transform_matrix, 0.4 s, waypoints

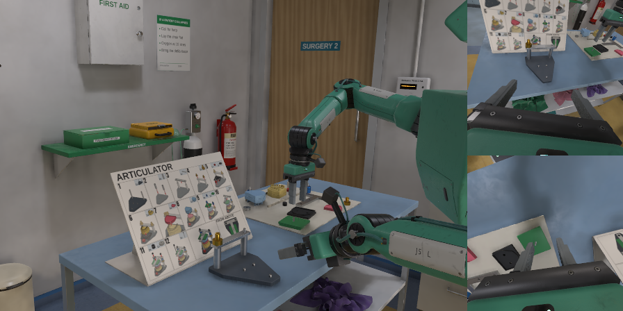R 464 -289 118, 1 0 -100, 64 77 1, 45. L 466 193 156, 50 -71 -50, -82 -57 -1, 110. Base. Camera 537 1056 540, 10 -97 -21, -99 -11 3
right matrix: -0.766 0.643 0.011 0.464 0.643 0.766 0.001 -0.289 -0.008 0.008 -1.000 0.118; gripper: 0.045
left matrix: 0.278 -0.820 0.501 0.466 -0.411 -0.573 -0.709 0.193 0.868 -0.009 -0.496 0.156; gripper: 0.110
base: 0.000 0.000 0.000

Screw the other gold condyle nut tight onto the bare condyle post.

right matrix: -0.966 0.260 0.008 0.383 0.260 0.966 -0.003 -0.409 -0.008 0.000 -1.000 0.104
left matrix: 0.278 -0.819 0.501 0.465 -0.411 -0.573 -0.709 0.192 0.868 -0.009 -0.496 0.156
